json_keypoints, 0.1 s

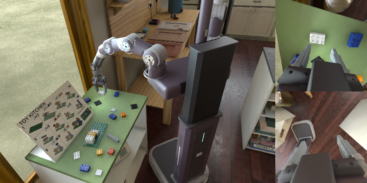R 262 -397 305, 0 0 -100, 0 -100 0, 94. L 493 436 55, -1 -1 -100, -67 -75 1, 62. Base. Camera -754 634 945, 74 -30 -60, -41 -91 -5
{"right": {"points": [262.7, -397.4, 425.2, 262.4, -340.3, 305.2, 262.4, -454.3, 305.1]}, "left": {"points": [494.2, 436.9, 174.6, 465.2, 405.5, 55.2, 519.8, 466.8, 54.1]}, "base": [0.0, 0.0, 0.000]}

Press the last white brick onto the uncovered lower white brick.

{"right": {"points": [262.7, -397.6, 425.0, 262.5, -340.6, 305.0, 262.5, -454.6, 304.9]}, "left": {"points": [517.1, 434.3, 169.5, 490.8, 401.6, 49.8, 541.9, 465.8, 49.2]}, "base": [-0.2, 0.1, 0.000]}
